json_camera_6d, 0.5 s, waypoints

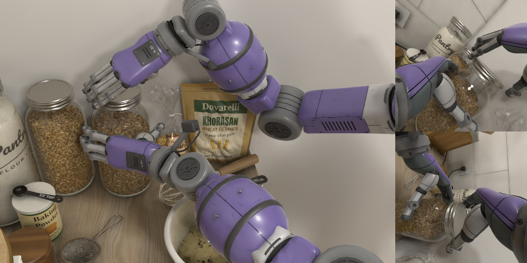R -151 -81 803, -51 32 80, -67 44 -60, 96, tips 16 -12 123, 21 106 124, 4 106 125, -13 107 121. L -149 -7 830, -23 -41 88, 97 -8 22, 96, tips 15 27 114, 21 -120 115, 4 -121 116, -13 -122 112. Camera 1583, 2 -79 -61
{"right": {"position": [-0.151, -0.081, 0.803], "rotation": [0.542, 0.840, 0.006, -0.668, 0.435, -0.604], "gripper": 0.096, "thumb": [0.016, -0.012, 0.123], "index": [0.021, 0.106, 0.124], "middle": [0.004, 0.106, 0.125], "ring": [-0.013, 0.107, 0.121]}, "left": {"position": [-0.149, -0.007, 0.830], "rotation": [0.021, -0.910, -0.414, 0.973, -0.077, 0.219], "gripper": 0.096, "thumb": [0.015, 0.027, 0.114], "index": [0.021, -0.120, 0.115], "middle": [0.004, -0.121, 0.116], "ring": [-0.013, -0.122, 0.112]}}

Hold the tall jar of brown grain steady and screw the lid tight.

{"right": {"position": [-0.149, -0.079, 0.802], "rotation": [0.542, 0.840, 0.006, -0.668, 0.435, -0.604], "gripper": 0.086, "thumb": [0.015, -0.001, 0.125], "index": [0.021, 0.099, 0.125], "middle": [0.004, 0.100, 0.125], "ring": [-0.013, 0.099, 0.121]}, "left": {"position": [-0.149, -0.007, 0.830], "rotation": [0.021, -0.910, -0.414, 0.973, -0.078, 0.219], "gripper": 0.096, "thumb": [0.015, 0.028, 0.114], "index": [0.021, -0.121, 0.115], "middle": [0.004, -0.122, 0.116], "ring": [-0.013, -0.122, 0.113]}}
